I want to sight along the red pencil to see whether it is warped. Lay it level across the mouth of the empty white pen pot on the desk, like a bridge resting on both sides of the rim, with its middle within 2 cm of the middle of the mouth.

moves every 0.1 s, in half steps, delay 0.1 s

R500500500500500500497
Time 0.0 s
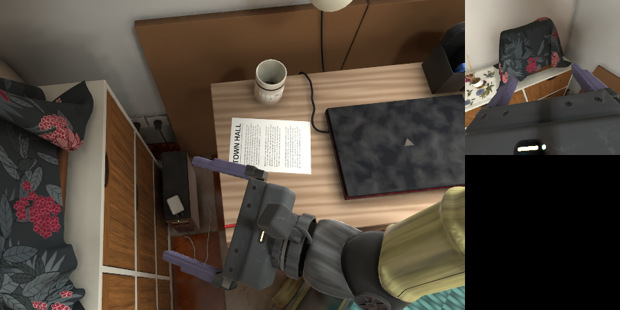C569 R481609275410529533528480594110e572525270

R501510506499498498500
R502526512497496495495
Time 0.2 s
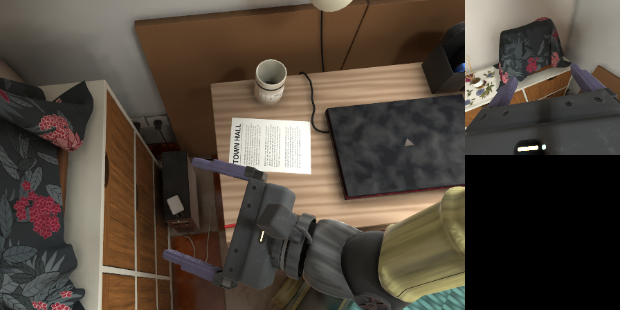C569 R481609275410529533527480594107e572525270

R506548524495494491500
R511568533495490487493
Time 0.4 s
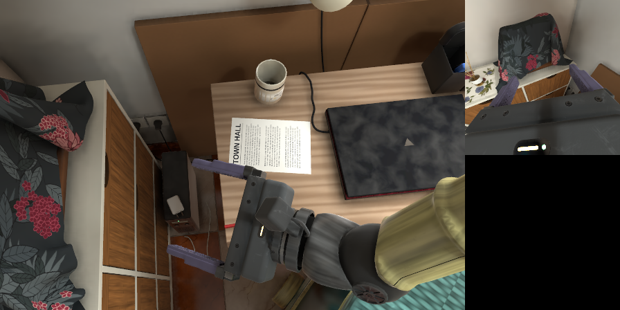C569 R481612276410531531526480595102e572526272

R520584537493488483500
R529594537491488482494e503552578
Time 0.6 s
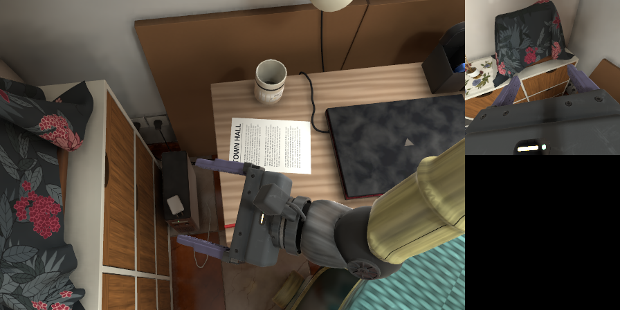C569 R483621281411537526520481596095e571530280

R535596531491486482500e508554575
R541594526492486481494
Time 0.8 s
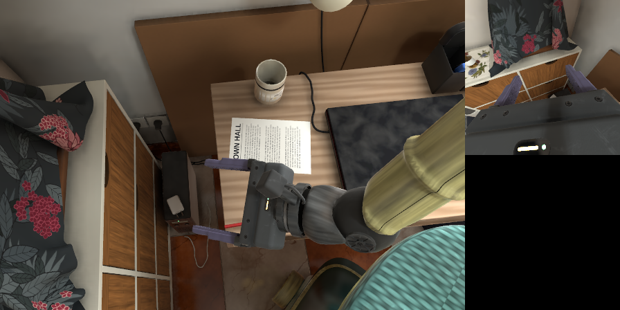C569 R486632285413544521515483598089e572536288

R548592522493488483500
R552592520493488483494
